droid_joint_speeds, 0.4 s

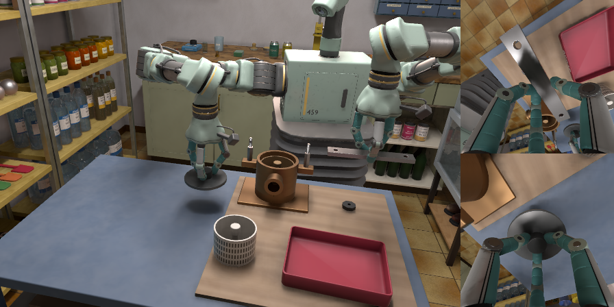R joints 116 62 -106 107 -114 115 -107, 446 -357 983, 0 0 -100, 38 -93 0, 25, tips 0 -21 145, 18 11 146, -18 10 146. L joints 119 12 -98 79 -101 116 20, 502 18 1087, 0 1 -100, 99 -13 0, 14, tips 0 31 146, 5 -5 144, -4 -5 145. Torso joints 294. Base. Camera 1276 -262 1446, -90 -4 -44, -5 100 3

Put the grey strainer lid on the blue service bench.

[-0.28, 0.05, -0.01, 0.02, -0.06, -0.29, 0.12, 0.92, 0.000, 0.000, 0.000, 0.000, 0.000, 0.000, 0.000, 0.000, 0.000, 0.00, 0.00, 0.00, 0.00, 0.00, 0.00, 0.00, 0.82, 0.000, 0.000, 0.000, 0.000, 0.000, 0.000, 0.000, 0.000, 0.000, 0.000, 0.000, 0.000, 0.000]
